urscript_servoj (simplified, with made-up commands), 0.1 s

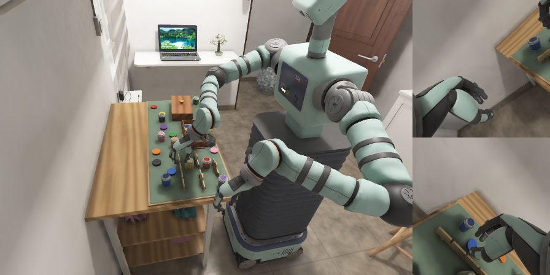R joints 80 11 -73 72 64 -94 110, 542 95 98, 0 0 -100, 100 0 0, 21, tips 13 23 105, 20 56 105, 5 56 105. L joints 18 75 -16 127 70 -88 85, 443 352 147, 0 0 -100, -98 -20 0, 21, tips 13 -23 105, 20 -56 106, 5 -56 105. Torso joints 252. Base. Camera 617 729 695, -20 -77 -60, -98 21 6
right: servoj([1.3966, 0.1842, -1.2760, 1.2626, 1.1161, -1.6346, 1.9158])
right: rq_move(189)
right: set_thumb([0.013, 0.023, 0.105])
right: set_index([0.020, 0.056, 0.105])
right: set_middle([0.005, 0.056, 0.105])
left: servoj([0.3119, 1.3144, -0.2794, 2.2114, 1.2168, -1.5380, 1.4913])
left: rq_move(188)
left: set_thumb([0.013, -0.023, 0.105])
left: set_index([0.020, -0.056, 0.106])
left: set_middle([0.005, -0.056, 0.105])
set_torso([0.252])
set_base([0.000, 0.000, 0.0000])

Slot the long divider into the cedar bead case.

right: servoj([1.3477, 0.1555, -1.3110, 1.2061, 1.0351, -1.5527, 1.8970])
right: set_thumb([0.013, 0.023, 0.104])
right: set_index([0.020, 0.055, 0.105])
left: rq_move(190)
left: set_thumb([0.013, -0.022, 0.104])
set_base([0.000, 0.000, -0.0003])
